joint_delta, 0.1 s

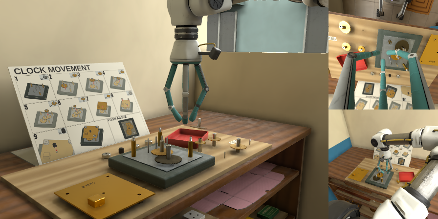R joints 128 31 -111 118 111 -76 12, 524 -62 137, 0 -1 -100, 39 92 -1, 24, tips 0 -18 199, 16 9 199, -16 9 199. Torso joints 256. Base. Camera 31 577 320, 65 -73 -20, -75 -67 0

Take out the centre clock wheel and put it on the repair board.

R488423500436510520632499i499500500m500500500 B500500500
